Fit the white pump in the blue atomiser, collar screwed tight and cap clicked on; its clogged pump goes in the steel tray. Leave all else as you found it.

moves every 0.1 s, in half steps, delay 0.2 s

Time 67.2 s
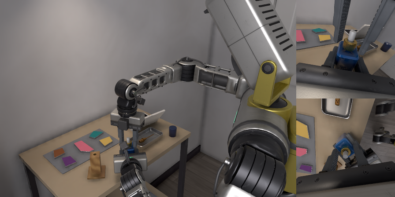C526 R482641443500600500595500468042e536584490 L481649449486517598599500514040e518653331

R502448502500498500500
R509434509506484499500
R518434518512464497500
R531448531520444498500
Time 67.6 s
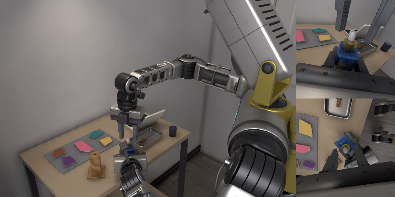C526 R482631444500600502596500473042e537579490 L481649449486517598599500514040e518653331

R540466542526432499500
R543482547528426501500
R541492547528426505518
R539498546525426511500
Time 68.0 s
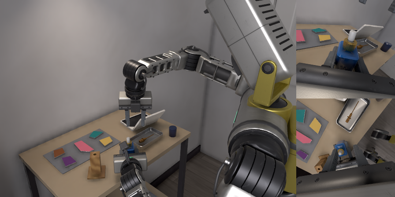C526 R490623452495598519598500521042e542572494 L481649449486517598599500514040e518653331

R540502544523424512500e563492555
R540504542522424516500e576494558
R536506540520426520500
R532508538516428522500
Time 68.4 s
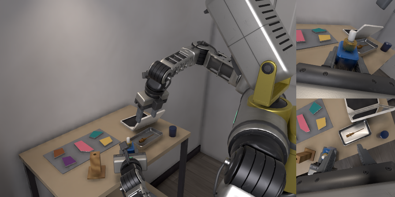C526 R500623463467591527565501576060e556571506 L481649449486517598599500514040e518653331

R529510535512430521500
R512510535508434521500
R496510538506440521500
R504512541502440520500
